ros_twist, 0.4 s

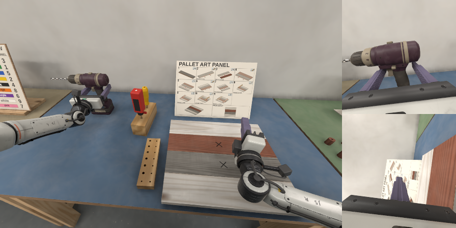R 550 -293 148, 95 -32 0, 0 0 -100, 0. L 818 386 153, 100 0 1, 0 -100 0, 92. Base. Head 0 40. Camera 155 0 517, 77 0 -64, 0 -100 0

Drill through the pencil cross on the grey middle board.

right_twist: {linear: {x: 0.000, y: 0.000, z: 0.000}, angular: {x: 0.00, y: 0.00, z: 0.00}}
right_gripper: {position: 0.000}
left_twist: {linear: {x: 0.000, y: 0.000, z: 0.000}, angular: {x: 0.00, y: 0.00, z: 0.00}}
left_gripper: {position: 0.072}
cmd_vel: {linear: {x: 0.000, y: 0.000}, angular: {z: 0.000}}
head: {pan: 0.00, tilt: 0.00}
